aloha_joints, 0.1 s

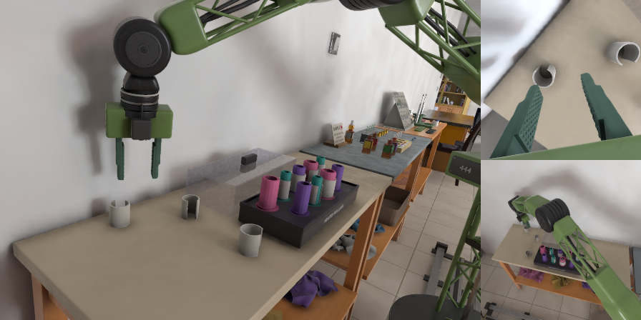R joints -1 63 57 -8 61 89, 1119 -6 102, 0 -13 -99, -99 -11 1, 51. Torso joints 654. Base. Camera 1114 600 332, -30 -91 -29, -95 28 11
[-0.023, 1.098, 0.988, -0.146, 1.060, 1.556, 0.49, 0.654, 0.000, 0.000, 0.000]

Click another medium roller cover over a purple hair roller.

[-0.029, 1.163, 0.885, -0.154, 1.088, 1.548, 0.49, 0.654, 0.000, 0.000, 0.000]
